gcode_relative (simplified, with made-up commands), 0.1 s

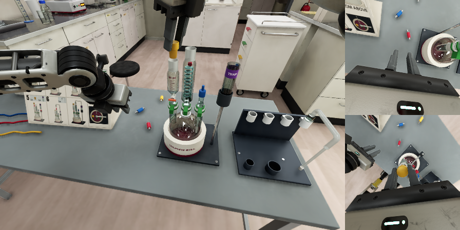R 528 66 391, 15 21 -97, 82 -58 0, 27. L 471 225 203, 47 -2 -88, -3 -100 0, 24. Base. Head 8 42. Camera 123 12 515, 74 10 -67, 14 -99 0

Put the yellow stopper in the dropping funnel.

T1 G91 G1 X0.0 Y0.0 Z-2.0 A0.0 B0.0 C0.0 S0.1
